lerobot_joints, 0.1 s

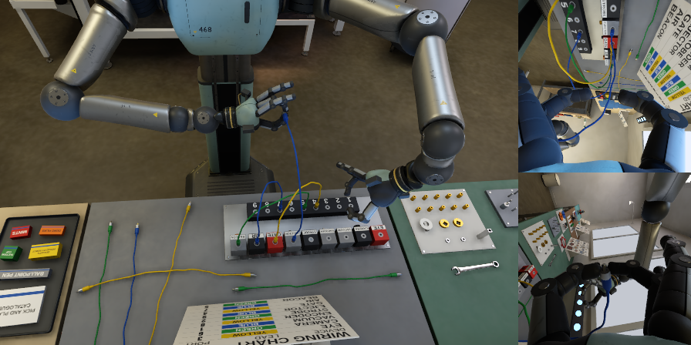R joints 62 36 -105 123 18 6 55, 359 164 420, 3 99 11, 1 -11 99, 6, tips 0 -13 127, 23 78 145, 0 11 129, -23 78 145. L joints 100 43 -115 62 -72 49 -73, 605 291 327, -13 -55 -83, 99 -12 -7, 32, tips 0 26 129, 23 -101 131, 0 -24 131, -23 -103 129. Torso joints 847. Base. Camera 979 -16 1049, -55 10 -83, 10 99 5
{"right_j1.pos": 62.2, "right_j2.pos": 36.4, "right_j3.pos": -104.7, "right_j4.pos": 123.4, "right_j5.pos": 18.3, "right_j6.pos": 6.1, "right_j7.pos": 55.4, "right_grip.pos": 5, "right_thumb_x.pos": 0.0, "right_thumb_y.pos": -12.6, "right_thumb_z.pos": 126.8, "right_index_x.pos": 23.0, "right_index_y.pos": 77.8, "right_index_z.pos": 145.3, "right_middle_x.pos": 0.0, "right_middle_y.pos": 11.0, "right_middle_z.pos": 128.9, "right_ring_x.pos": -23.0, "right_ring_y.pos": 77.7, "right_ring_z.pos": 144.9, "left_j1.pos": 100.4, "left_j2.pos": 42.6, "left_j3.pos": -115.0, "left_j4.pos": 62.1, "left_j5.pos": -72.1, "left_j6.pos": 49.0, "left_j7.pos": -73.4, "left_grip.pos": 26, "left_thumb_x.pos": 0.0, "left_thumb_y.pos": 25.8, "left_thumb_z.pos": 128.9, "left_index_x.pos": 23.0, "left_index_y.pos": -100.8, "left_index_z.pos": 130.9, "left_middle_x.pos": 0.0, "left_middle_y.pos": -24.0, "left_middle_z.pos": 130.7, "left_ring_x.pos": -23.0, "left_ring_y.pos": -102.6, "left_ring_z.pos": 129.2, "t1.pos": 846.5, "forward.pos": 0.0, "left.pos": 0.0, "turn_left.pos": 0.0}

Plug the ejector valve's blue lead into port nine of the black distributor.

{"right_j1.pos": 59.0, "right_j2.pos": 33.6, "right_j3.pos": -107.1, "right_j4.pos": 120.0, "right_j5.pos": 22.0, "right_j6.pos": 9.9, "right_j7.pos": 43.8, "right_grip.pos": 0, "right_thumb_x.pos": 0.0, "right_thumb_y.pos": 1.5, "right_thumb_z.pos": 118.2, "right_index_x.pos": 23.0, "right_index_y.pos": 77.7, "right_index_z.pos": 145.3, "right_middle_x.pos": 0.0, "right_middle_y.pos": -12.7, "right_middle_z.pos": 111.6, "right_ring_x.pos": -23.0, "right_ring_y.pos": 78.0, "right_ring_z.pos": 144.8, "left_j1.pos": 103.7, "left_j2.pos": 50.6, "left_j3.pos": -116.3, "left_j4.pos": 75.2, "left_j5.pos": -71.9, "left_j6.pos": 46.6, "left_j7.pos": -69.0, "left_grip.pos": 25, "left_thumb_x.pos": 0.0, "left_thumb_y.pos": 25.4, "left_thumb_z.pos": 128.9, "left_index_x.pos": 23.0, "left_index_y.pos": -103.1, "left_index_z.pos": 128.6, "left_middle_x.pos": 0.0, "left_middle_y.pos": -24.1, "left_middle_z.pos": 130.6, "left_ring_x.pos": -23.0, "left_ring_y.pos": -102.8, "left_ring_z.pos": 129.5, "t1.pos": 846.0, "forward.pos": 0.0, "left.pos": 0.0, "turn_left.pos": 0.0}
